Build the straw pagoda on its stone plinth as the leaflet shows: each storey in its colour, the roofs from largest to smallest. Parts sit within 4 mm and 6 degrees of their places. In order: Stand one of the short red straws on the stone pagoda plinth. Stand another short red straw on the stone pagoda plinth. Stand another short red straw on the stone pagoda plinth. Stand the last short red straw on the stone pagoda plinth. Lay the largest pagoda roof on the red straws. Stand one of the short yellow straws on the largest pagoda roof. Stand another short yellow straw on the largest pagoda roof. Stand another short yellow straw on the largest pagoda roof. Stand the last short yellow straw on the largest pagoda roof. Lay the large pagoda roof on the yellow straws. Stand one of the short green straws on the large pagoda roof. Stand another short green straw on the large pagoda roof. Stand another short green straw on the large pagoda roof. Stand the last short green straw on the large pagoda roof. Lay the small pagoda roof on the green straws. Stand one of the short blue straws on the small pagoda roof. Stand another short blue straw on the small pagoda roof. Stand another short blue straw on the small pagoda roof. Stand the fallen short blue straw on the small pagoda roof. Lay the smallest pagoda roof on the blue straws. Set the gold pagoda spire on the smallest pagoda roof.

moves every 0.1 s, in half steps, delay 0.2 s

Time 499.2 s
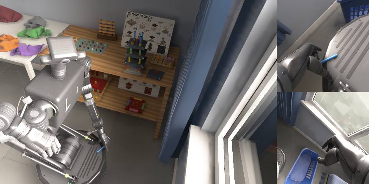C545 R426683349500600500599500484023t515520625i515573625m507544574r490540566l478539559e337673334 L453875465486598489423496564072t515512623i515394624m506456574r490460566l479461559e418763522

Lt500492501i500504501
Lt500496501i500507501
Li500507501
hold
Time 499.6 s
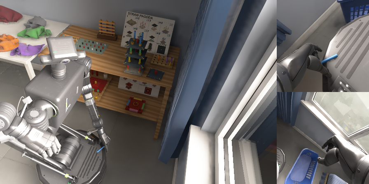C545 R426683349500600500599500484023t515520625i515573625m507544574r490540566l478539559e337673334 L453875465486598489423496564063t515506624i515399625m506456574r490460566l479461559e418763522

Li500504500
Li500504500
Lt500505499
Li500503500
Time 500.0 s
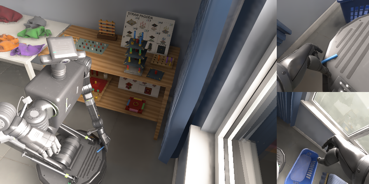C545 R426683349500600500599500484023t515520625i515573625m507544574r490540566l478539559e337673334 L453875465486598489423496564057t515503625i515407626m506456574r490460566l479461559e418763522

Li500503499
Li500504500
Li500505500
Li500506500
hold
Li500505500
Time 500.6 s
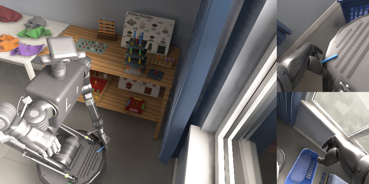C545 R426683349500600500599500484023t515520625i515573625m507544574r490540566l478539559e337673334 L453875465486598489423496564059t515508624i515413625m506456574r490460566l479461559e418763522

Li500505500
Li500505500
Li500505500
Li500505500
Li500505500
Li500505500
Li500505500
Li500505500
Li500505500
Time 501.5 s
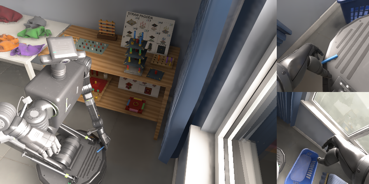C545 R426683349500600500599500484023t515520625i515573625m507544574r490540566l478539559e337673334 L453875464486598488423497564054t515508624i515422625m506456574r490460566l479461559e418763522

L499502503i500505500
Li500505500
Li501506500
hold
Li500506500
Li500506500
Li500506500
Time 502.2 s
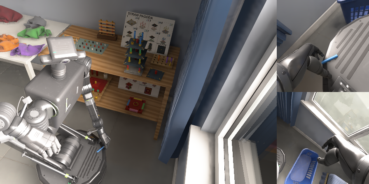C545 R426683349500600500599500484023t515520625i515573625m507544574r490540566l478539559e337673334 L453874464486598488423497564052t515508624i515427626m506456574r490460566l479461559e418762522

Li500507499
Li500507499
Li500507500
hold
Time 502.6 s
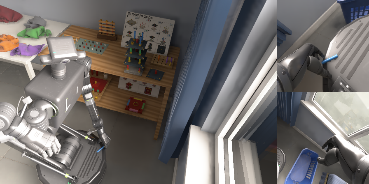C545 R426683349500600500599500484023t515520625i515573625m507544574r490540566l478539559e337673334 L453874464486598488423497564050t515508624i515431626m506456574r490460566l479461559e418762522

Li501506500
Li501508499
Li501508499
Li501506500
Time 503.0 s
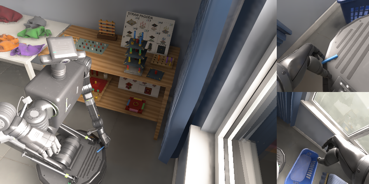C545 R426683349500600500599500484023t515520625i515573625m507544574r490540566l478539559e337673334 L453874464486598488423497564047t515508624i515437626m506456574r490460566l479461559e418762522

Li500505500
Li501505500
Lt500496501i500504499
Lt500491502i501507497m500500498r500500498l500500498
